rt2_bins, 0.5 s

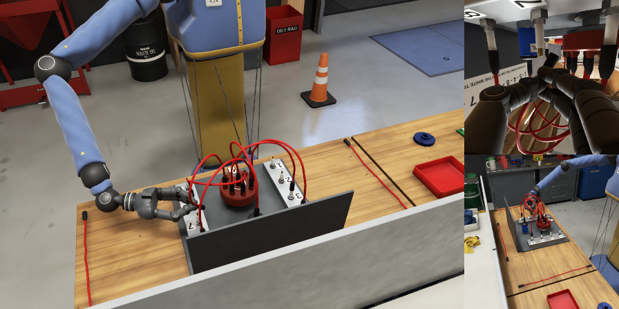R 862 -354 142, 31 94 -13, -94 32 10, 0, tips 0 -3 175, 15 3 177, -15 3 177. Base. Camera 1593 -407 1003, -72 20 -67, 30 95 -4

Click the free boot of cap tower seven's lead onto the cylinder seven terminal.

0 126 111 131 128 128 128 255 128 128 128 128 128 128 128 128 128 128 128 128
